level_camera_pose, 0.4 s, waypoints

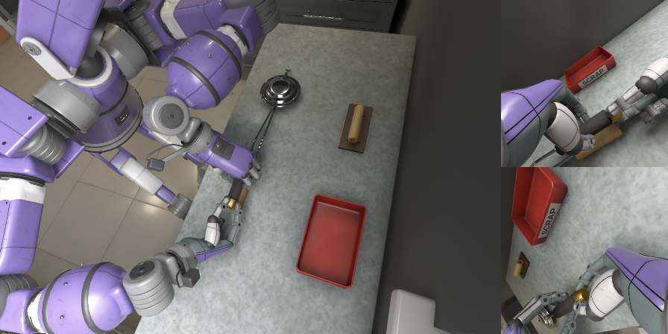R -134 569 194, 32 0 95, 37 92 -12, 13, tips 16 30 124, 24 58 125, 6 59 125, -10 40 61. L -114 562 247, 0 100 0, -94 0 33, 19, tips 15 -28 124, 21 -62 125, 4 -62 125, -13 -62 121. Base. Camera 633, -14 89 44, 99 16 0
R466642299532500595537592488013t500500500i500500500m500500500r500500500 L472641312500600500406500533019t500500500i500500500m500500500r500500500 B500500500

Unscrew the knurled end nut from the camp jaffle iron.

R466642298532500595589534470000t500515496i498491497m500492497r500501496 L472641312500600500406500533004t500487496i500506498m500505498r500502499
